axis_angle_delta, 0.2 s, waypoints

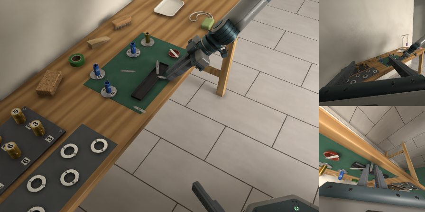R 420 -617 22, 68 -11 -72, 16 99 0, 20. L 581 -5 321, 31 -95 -7, -95 -31 -3, 128. Camera 619 172 805, -12 -63 -77, -98 21 -1

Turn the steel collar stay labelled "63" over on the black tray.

right position: 0.0 0.0 -0.5
left position: 0.0 0.0 0.0; rotation: -0.69 -0.72 -0.02 0.1
